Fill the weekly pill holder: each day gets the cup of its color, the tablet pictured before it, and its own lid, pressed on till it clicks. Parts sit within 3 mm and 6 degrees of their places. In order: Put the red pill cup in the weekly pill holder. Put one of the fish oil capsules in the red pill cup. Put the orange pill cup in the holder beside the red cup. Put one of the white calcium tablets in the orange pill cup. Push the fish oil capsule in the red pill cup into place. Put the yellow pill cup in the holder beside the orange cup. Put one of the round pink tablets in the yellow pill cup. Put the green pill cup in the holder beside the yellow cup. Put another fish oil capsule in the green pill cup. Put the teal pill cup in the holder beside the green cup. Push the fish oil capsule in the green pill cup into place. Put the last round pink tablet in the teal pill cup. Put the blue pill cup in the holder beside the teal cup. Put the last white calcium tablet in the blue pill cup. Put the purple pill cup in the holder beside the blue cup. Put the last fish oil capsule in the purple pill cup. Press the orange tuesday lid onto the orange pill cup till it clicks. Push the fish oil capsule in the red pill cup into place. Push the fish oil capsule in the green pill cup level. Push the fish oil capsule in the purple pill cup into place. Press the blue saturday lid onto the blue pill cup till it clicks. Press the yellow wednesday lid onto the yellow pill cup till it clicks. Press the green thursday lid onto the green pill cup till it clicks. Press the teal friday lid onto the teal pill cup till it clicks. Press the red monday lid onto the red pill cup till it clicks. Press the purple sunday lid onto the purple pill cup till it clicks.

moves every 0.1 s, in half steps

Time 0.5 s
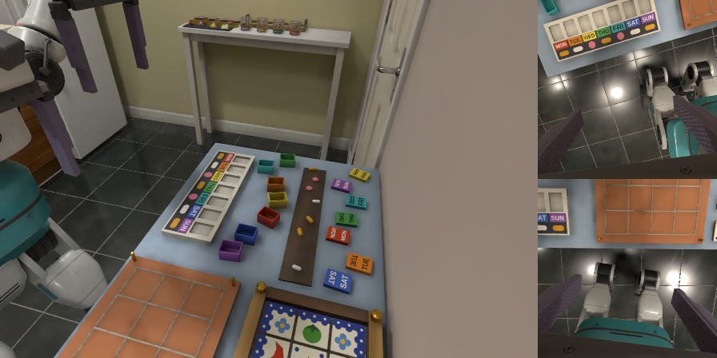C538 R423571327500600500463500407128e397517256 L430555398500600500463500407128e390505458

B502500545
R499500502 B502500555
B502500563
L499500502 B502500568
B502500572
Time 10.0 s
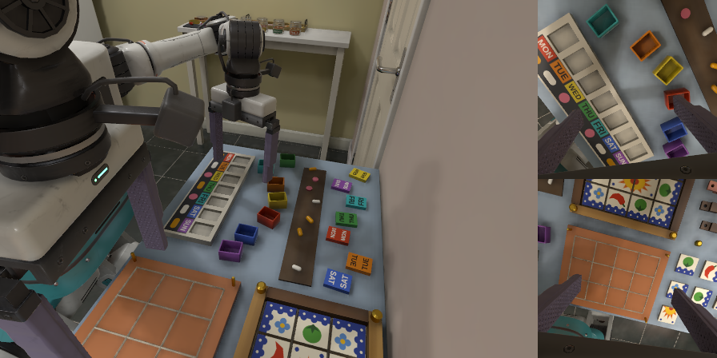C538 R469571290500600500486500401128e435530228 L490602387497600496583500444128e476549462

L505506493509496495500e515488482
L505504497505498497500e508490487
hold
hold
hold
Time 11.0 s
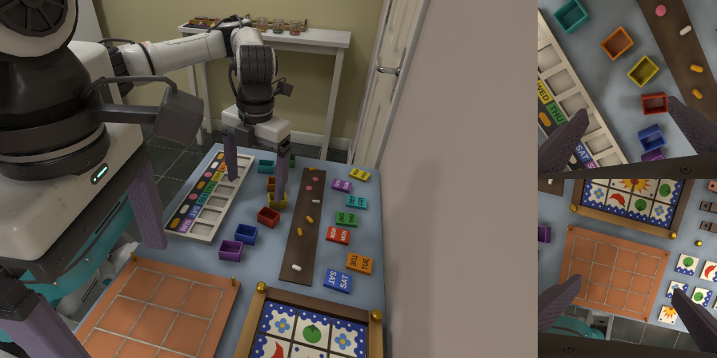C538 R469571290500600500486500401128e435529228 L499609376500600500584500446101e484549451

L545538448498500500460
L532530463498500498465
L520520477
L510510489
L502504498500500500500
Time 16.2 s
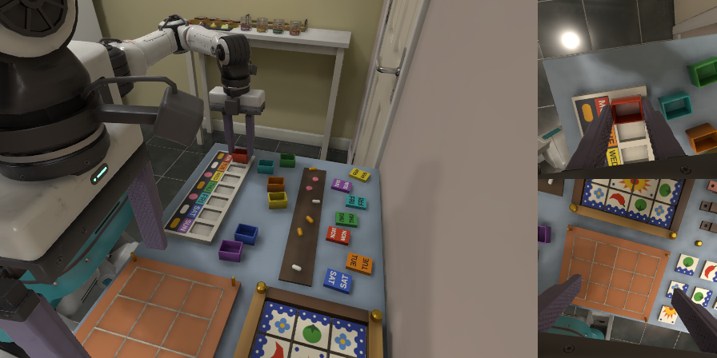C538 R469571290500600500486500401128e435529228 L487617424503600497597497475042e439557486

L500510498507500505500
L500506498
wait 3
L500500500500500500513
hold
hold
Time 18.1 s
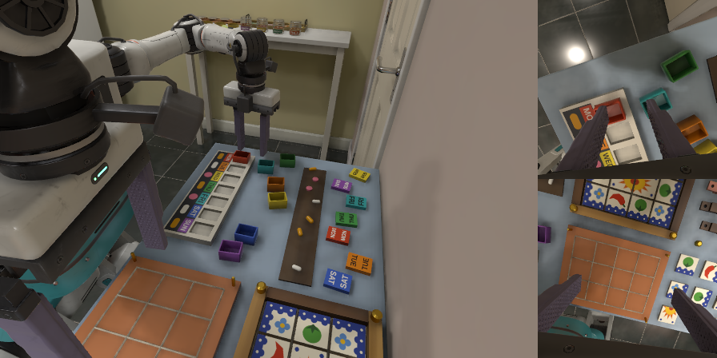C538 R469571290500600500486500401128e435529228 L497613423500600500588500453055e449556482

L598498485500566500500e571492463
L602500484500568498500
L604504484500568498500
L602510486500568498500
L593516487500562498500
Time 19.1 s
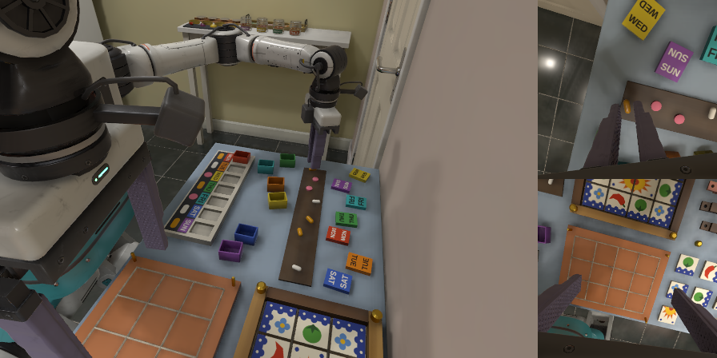C538 R469571290500600500486500401128e435530228 L535618417500600500518500402019e476556462

hold
hold
L500512500
L500522500500498500500
L500522500
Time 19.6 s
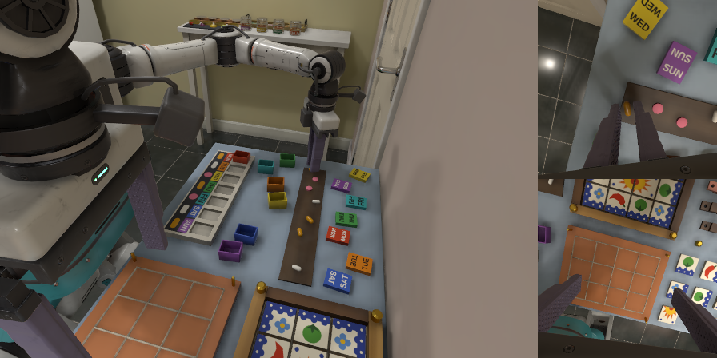C538 R469571290500600500486500401128e435530228 L535622417500600500519500402019e476557463

L500514500500498500500
L500506500
hold
hold
L500500500500500500489
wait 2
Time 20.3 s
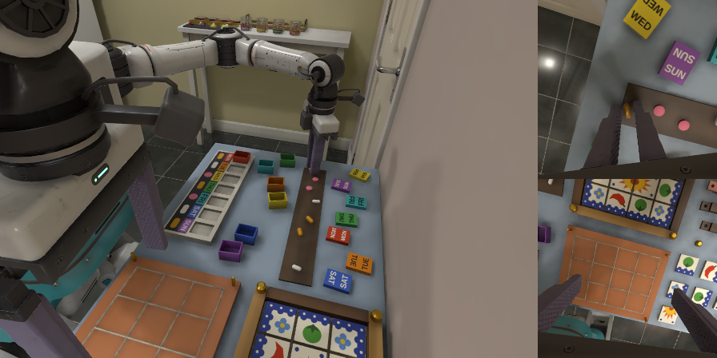C538 R469571290500600500486500401128e435530228 L535623417500600500520500402015e476558463

hold
hold
hold
L500500500500500500497
L500500500500500500506
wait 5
L500480500
L498458500
L488456502498492502500e493478507
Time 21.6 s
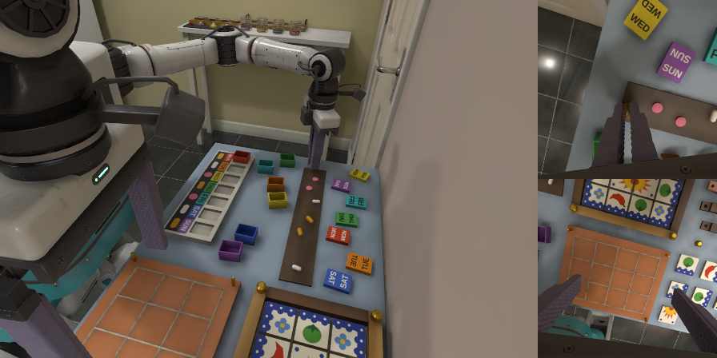C538 R469571290500600500486500401128e435530228 L535618417500600500520500402008e476557463

L469466505498478502500
L440478509498460502500
L415488513497444504500
L402496515497436506500
L396500516495432505500
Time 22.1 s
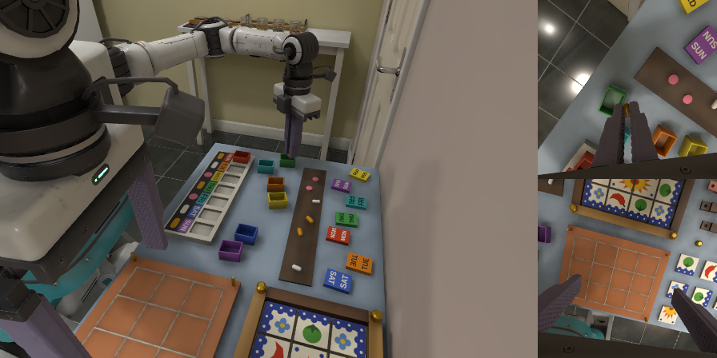C538 R469571290500600500486500401128e435529228 L517613419499600498558499418008e465555473

L396502516495432505500
L398502514495434507500
L407504511495438507500
L419506511497448506500
L444506507499464504500
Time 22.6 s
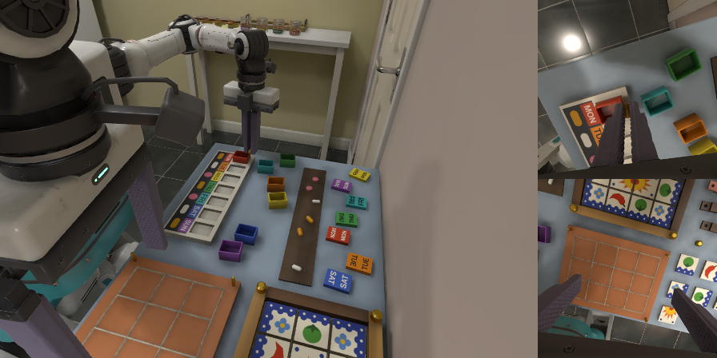C538 R469571290500600500486500401128e435529228 L491614423499600493594499465008e443556484

L467506503497478504500
L486504502498488502500
L496500501
hold
hold
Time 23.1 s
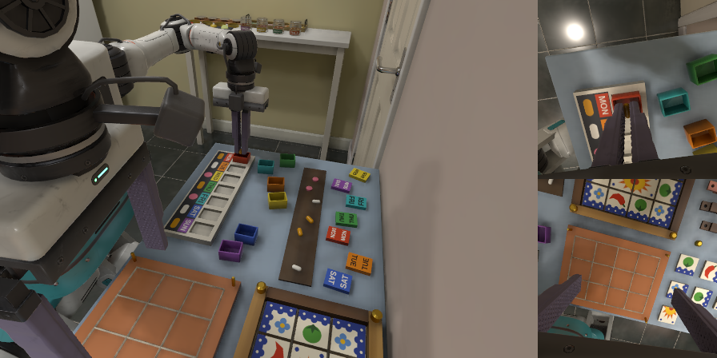C538 R469571290500600500486500401128e435529228 L487614424498600492597500475008e439556486

L500506502
L500512502502502500500
L500510502
L501506504
L501508504504500499500
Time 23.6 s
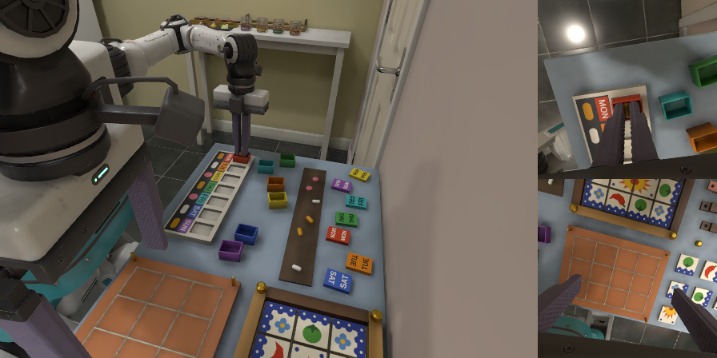C538 R469571290500600500486500401128e435529228 L487616425498600493597500475008e439557486

L500514500511500498500
L500522498511500498500
L500524500509500497500
L500516500
hold
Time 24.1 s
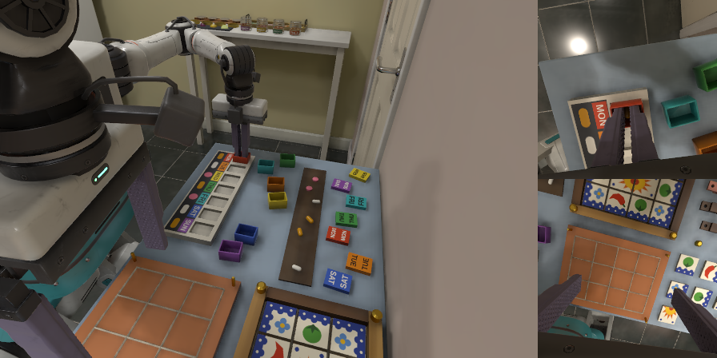C538 R469571290500600500486500401128e435529228 L487621424500600500597500474008e442557485

hold
hold
L500500500500500500510
L500500500500500500504
hold
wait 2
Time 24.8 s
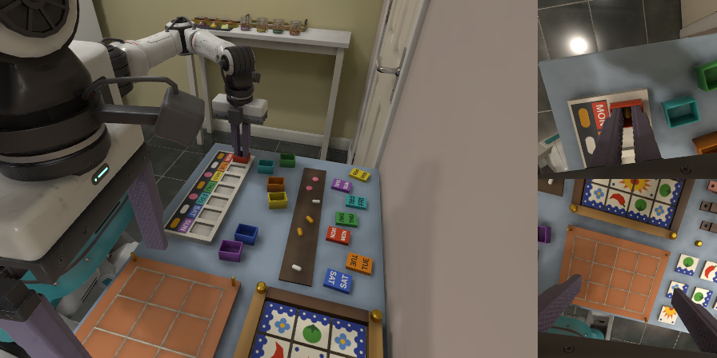C538 R469571290500600500486500401128e435529228 L487621424500600500597500474012e442557485

hold
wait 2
L500482500
L500468500
L500468500500498500500
L500476500500492500500
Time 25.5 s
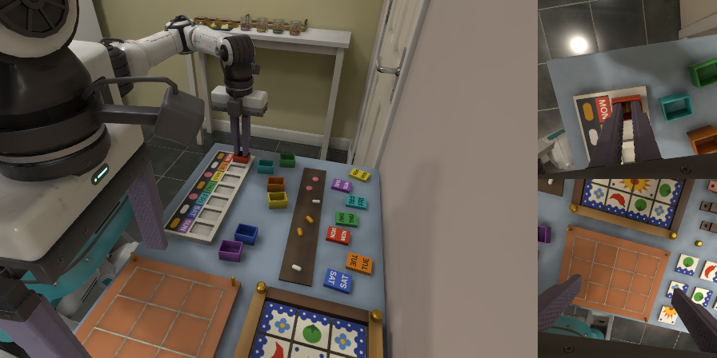C538 R469571290500600500486500401128e435529228 L487615424500600500597500476012e443557485

L503486505500462500500
L509494508500430500511
L511500510500412500500
L511502510500406500500
L509502509500410500500
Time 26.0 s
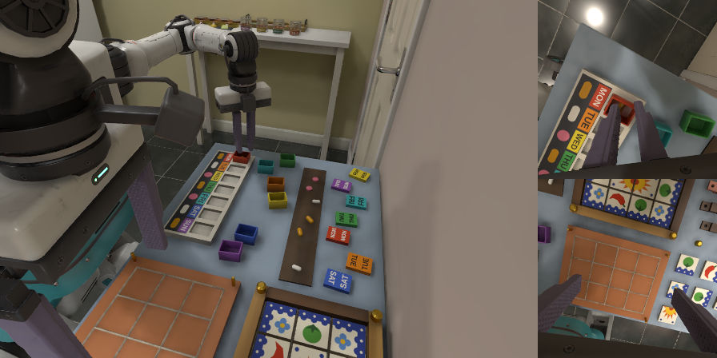C538 R469571290500600500486500401128e435529228 L489614427500600500589500546024e443557485

L507502507500422500500
L505502505500452500500
L502502502
hold
hold
hold
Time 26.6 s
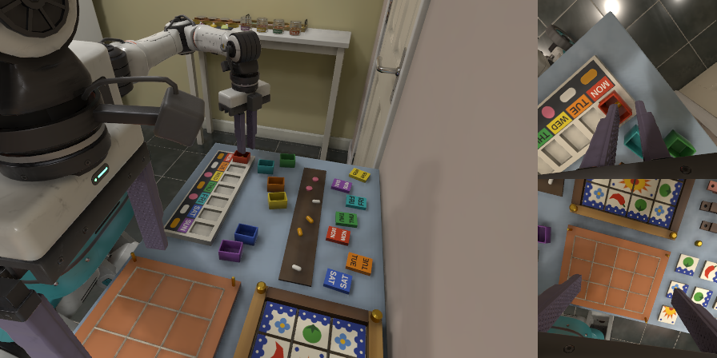C538 R469571290500600500486500401128e435529228 L490615427500600500572500570023e442557485

hold
L500512500
L500522498500504500500
L503520496500526500500
L505514495500546500500
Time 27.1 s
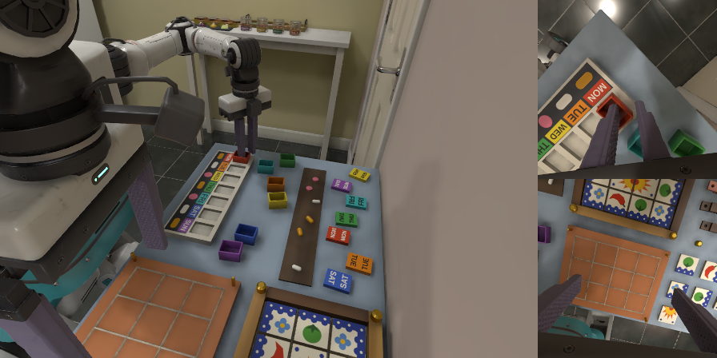C538 R469571290500600500486500401128e435529228 L490618427500600500580500559023e443557485

L503510496500530500500
L500508500500502500500
L497506504500472500500
L495504505500448500500
L493504507500432500500
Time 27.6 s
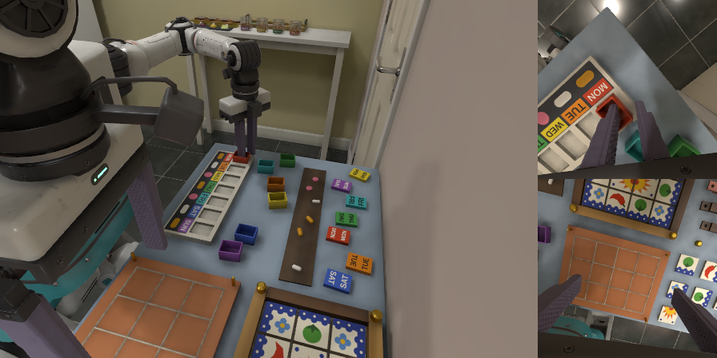C538 R469571290500600500486500401128e435529228 L490619427500600500568500573023e442558485

L491504509500422500500
L489504506500420500500
L487504504500420500500
L488504502500420500500
L488504502500420500500
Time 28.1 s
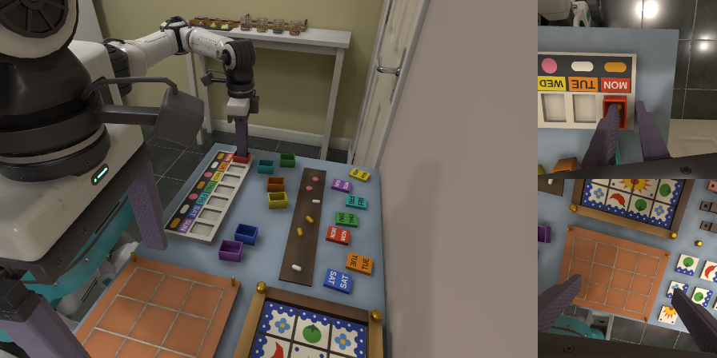C538 R469571290500600500486500401128e435529228 L487619428501600499501501600023e438557486

L488504500502426502500
L488504498502432502500
L490504498500442500500
L492504499500454500500
L496504499500474502500
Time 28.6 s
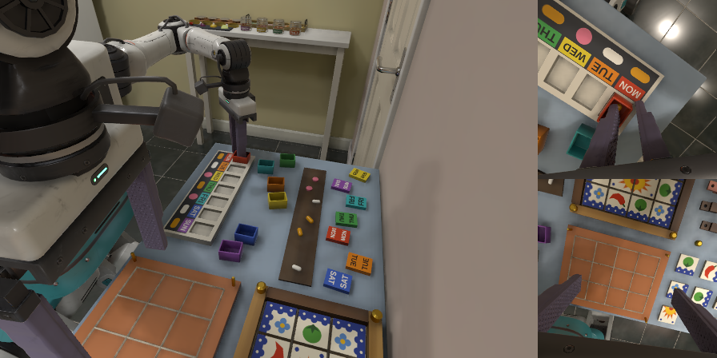C538 R469571290500600500486500401128e435529228 L485619428501600499450501587023e437557486

L498504500
hold
hold
L498496502
L498486502
L500476500
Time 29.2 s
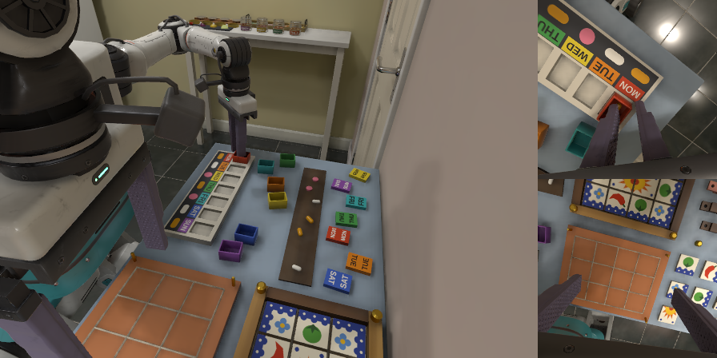C538 R469571290500600500486500401128e435529228 L484617428500600499449500586023e437557486

L502474498
L505478495502510500500
L508484489502524500531
L518492479500544500500
Re500500500 L527498470500562500500e545496485
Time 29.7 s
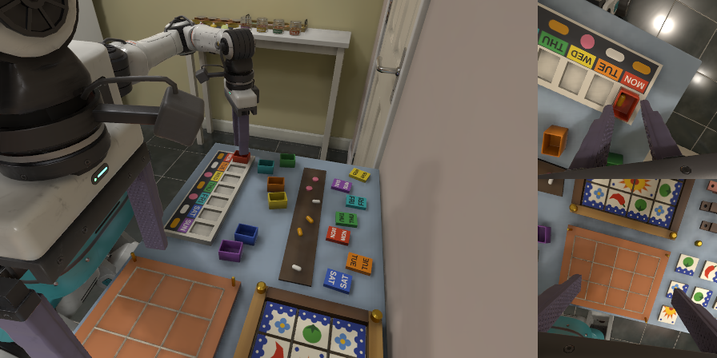C538 R469571290500600500486500401128e435529228 L487613424500600500472500596049e442557485

L530500464500572500500
L532498463500576500500
L532500465500576500500
L532502465498576500500
L530502462498576500500
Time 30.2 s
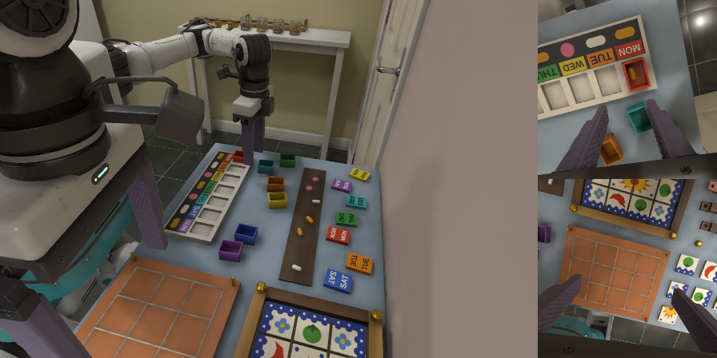C538 R469571290500600500486500401128e435529228 L496613414499600500543500590054e457557478

L530500462500576498500
L532500465500578498500
L532500465498578500500e539496472
L532502463498576500500
L530504462500574500500
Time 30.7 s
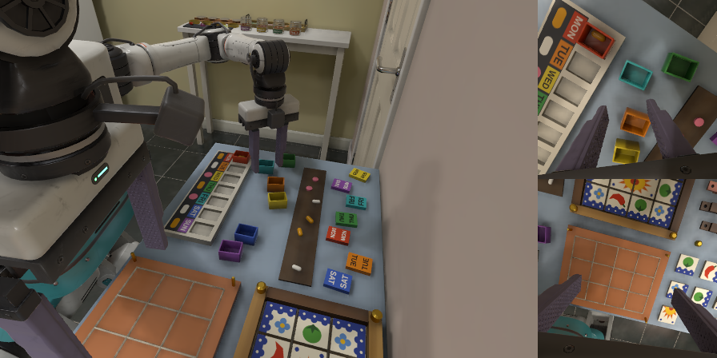C538 R469571290500600500486500401128e435529228 L505613404500600500593500537054e469558470

L527508468500568500500
L524510474500558498500
L517510480498542498500
L510508487500526500500
L505504495500512500500
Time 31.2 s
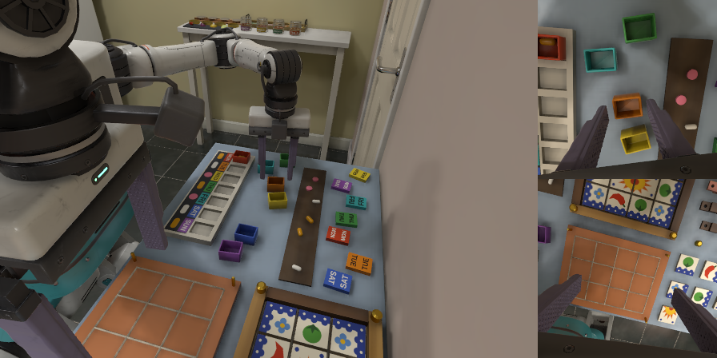C538 R469571290500600500486500401128e435529228 L510616398500600500600500496054e475559464

hold
hold
hold
hold
L500512500
L500524500
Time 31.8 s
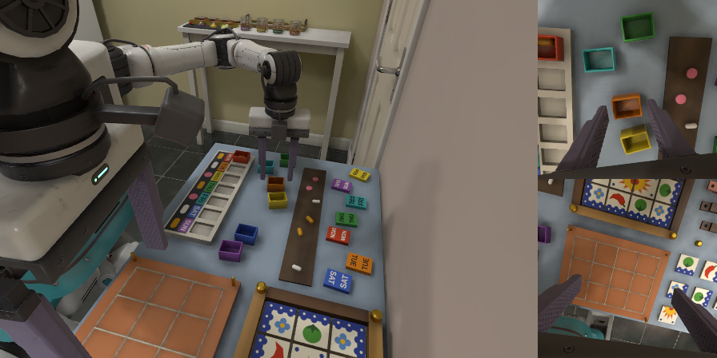C538 R469571290500600500486500401128e435529228 L510617398500600500600500496054e475560464

L500524500
L498516500
L500508502
hold
L500500500
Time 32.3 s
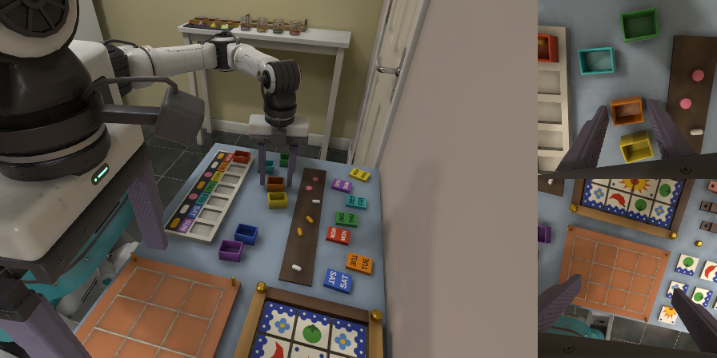C538 R469571290500600500486500401128e435529228 L510620398500600500600500496054e475561464

L500500500500500500483
hold
L500500500
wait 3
L500500500500500500495
hold
hold
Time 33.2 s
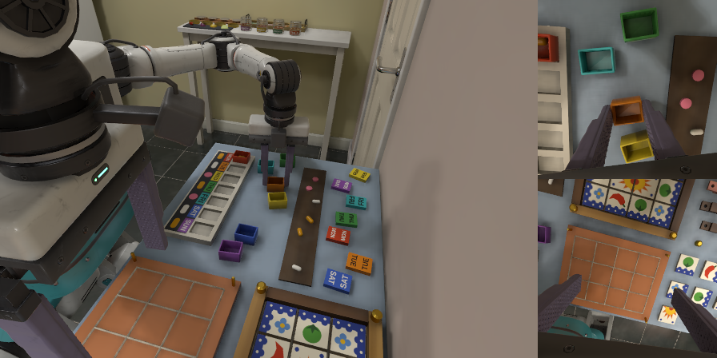C538 R469571290500600500486500401128e435529228 L510620398500600500600500496042e475561464

L500476500
L498454500
L491452505500502500500
L480462513498506502500
L457476526497510506500
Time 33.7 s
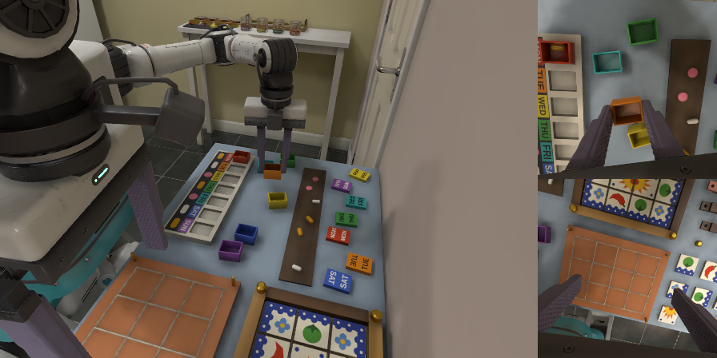C538 R469571290500600500486500401128e435529228 L506610400499600499600501493042e474558465

L440488535497514506500
L431496540495516507500
L429500541495516507500
L435502538497514508500
L446504532497512508500
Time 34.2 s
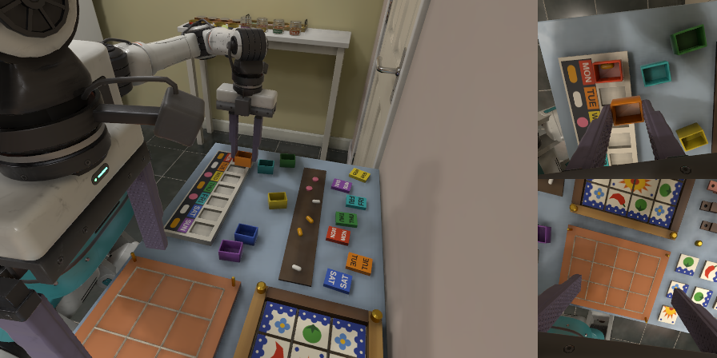C538 R469571290500600500486500401128e435529228 L488610411494600495598505479042e458558478

L462512522499510506500
L477522515500506502500
L489522506
L498518502
L500510500
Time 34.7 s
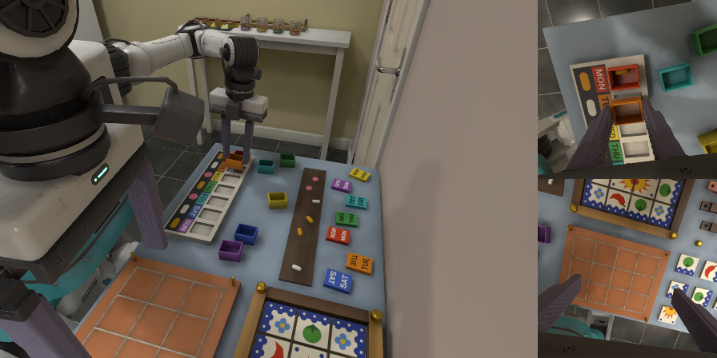C538 R469571290500600500486500401128e435529228 L484615414492600495597507475042e452559481

hold
hold
L502508500
L502514500
L504510503
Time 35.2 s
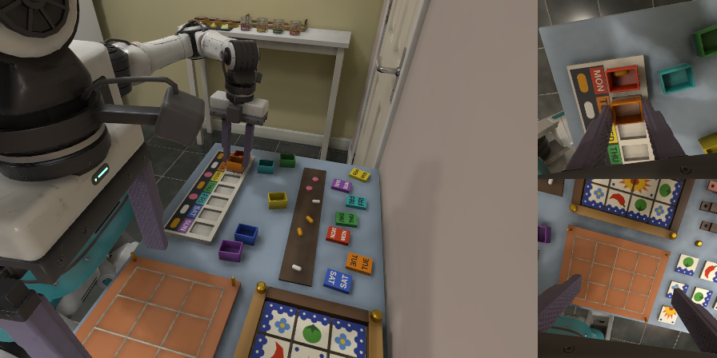C538 R469571290500600500486500401128e435529228 L484616414492600495597507475042e451559481

L504506503
L502506500505500495500
L498508500508500489500
L498508500508500489500
L498510500503500492500
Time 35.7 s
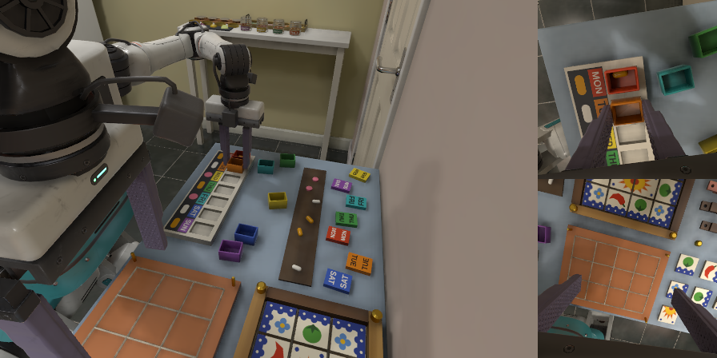C538 R469571290500600500486500401128e435529228 L484618414499600500597501475042e452559481

hold
hold
hold
hold
L500502500500500500513
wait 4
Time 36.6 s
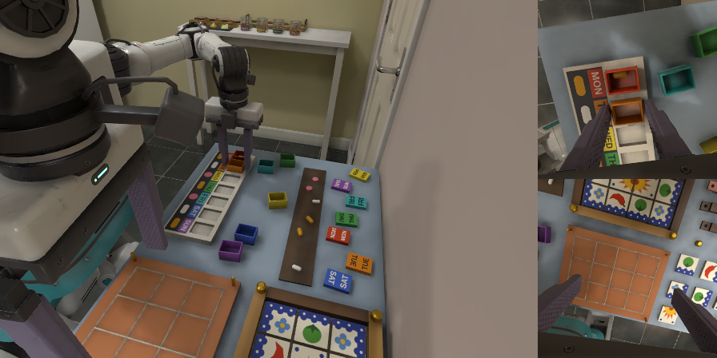C538 R469571290500600500486500401128e435529228 L484619414500600500597500475055e452560481

hold
hold
hold
L500486500
L502474498502502500500e508488499
L511474492502510500500
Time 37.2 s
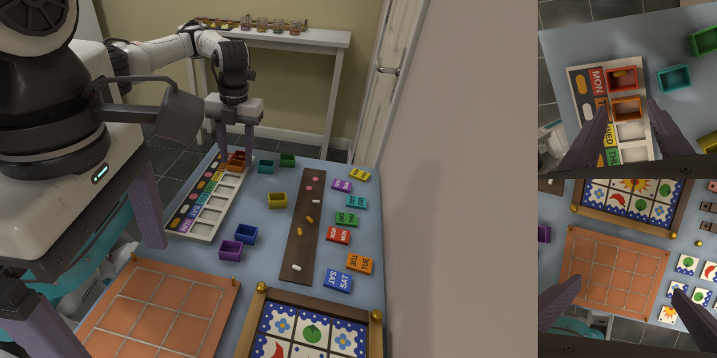C538 R469571290500600500486500401128e435529228 L485615413500600500596500474055e452558481

L525480486500520500463
L549488471500540500500
L571494459500558500500
L581498450500566500500
L583500450500568500500e567500446
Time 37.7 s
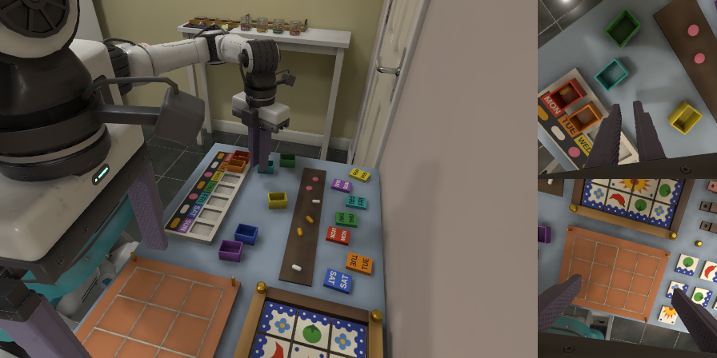C538 R469571290500600500486500401128e435529228 L499613405499600500578501437018e467559471

L585502451500570498500e562494443
L587500449498570498500
L587504449498570498500
L585510451500570498500
L576516455500562498500
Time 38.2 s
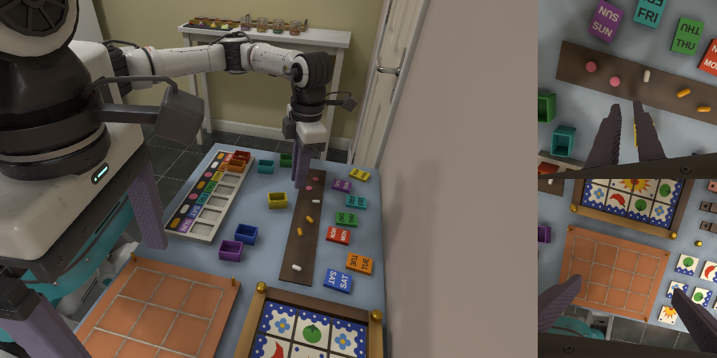C538 R469571290500600500486500401128e435529228 L525614389499600500516501401018e483559453

L567520462498552498500
L548522475498538498500
L529520484500524498500
L513512492
L504504499500502498500
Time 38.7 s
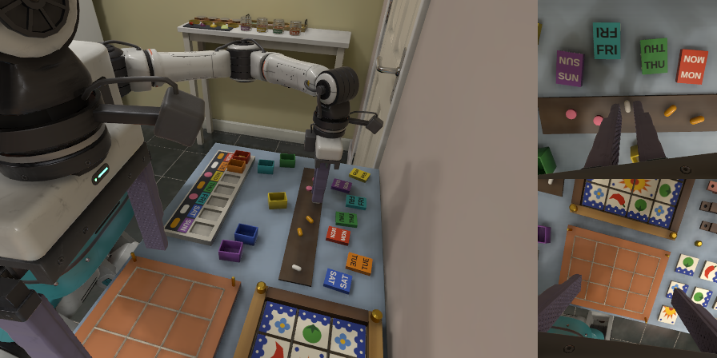C538 R469571290500600500486500401128e435529228 L534619384499600500490500400018e489560443

hold
hold
hold
L500510500
L500522500500502500500
L500522500
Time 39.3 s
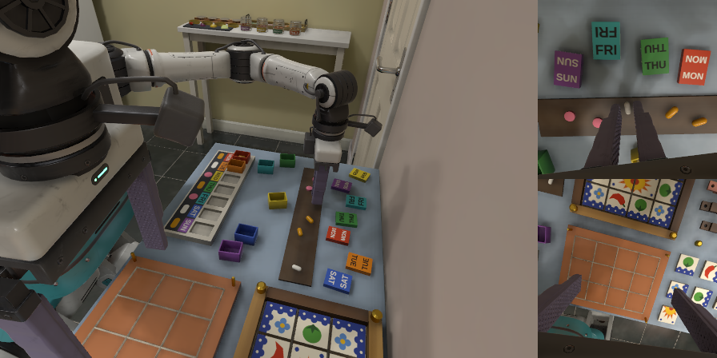C538 R469571290500600500486500401128e435529228 L534621384500600500490500401018e489561443

L500514500
hold
L500502500
L500500500498500500489
hold
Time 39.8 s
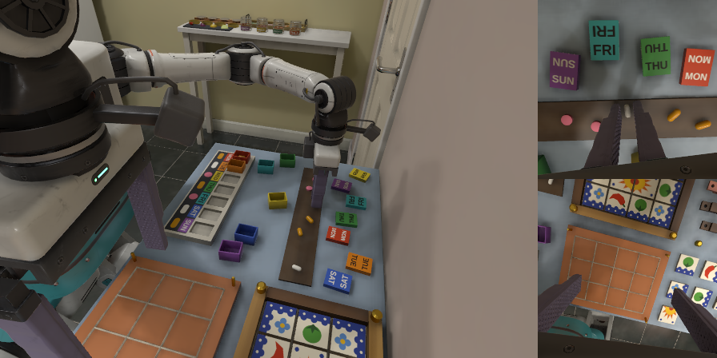C538 R469571290500600500486500401128e435529228 L534623384500600500489500401018e488562444

L500500500
hold
hold
hold
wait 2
L500480500
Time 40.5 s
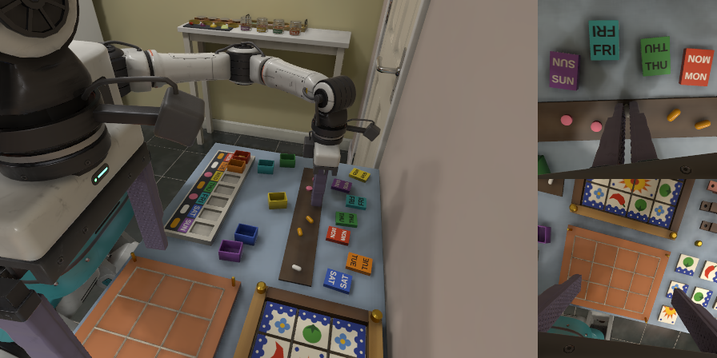C538 R469571290500600500486500401128e435529228 L534623384500600500489500401007e488562444

L498458502500498500500
L489456506500490500500
L475464514500480500500
L451478529500460502500
L429488541497442504500
